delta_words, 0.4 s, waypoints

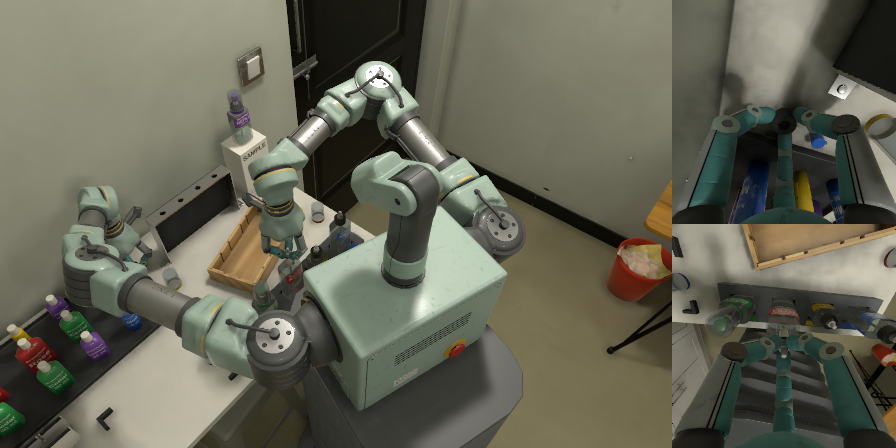R -121 870 653, 2 100 2, 90 -2 43, 7, tips 0 -11 147, 10 6 146, -11 6 146. L -542 1042 739, 0 100 0, 98 0 21, 24, tips 0 21 146, 17 -10 147, -17 -9 146. Base. Camera 1958, -1 77 64, 100 2 0

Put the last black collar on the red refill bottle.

R right 1 down 21 tipaway 0 close 7t498513493i486492491m517489489 L down 1 tipaway 0 close 16t500491496i489506494m511505495
